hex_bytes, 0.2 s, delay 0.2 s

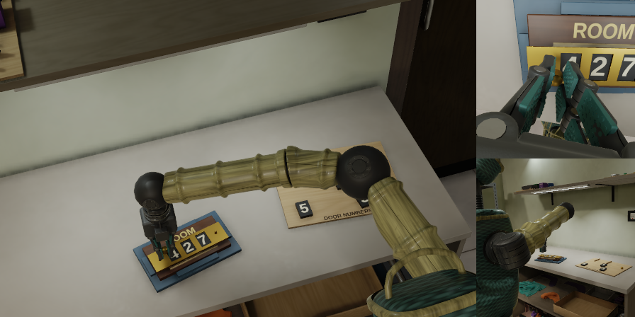R -237 1561 1047, 0 100 0, 97 0 24, 13. Camera 2471, -2 76 65, 100 3 0

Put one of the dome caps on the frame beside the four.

8037EF82B7F87F97E4FEF
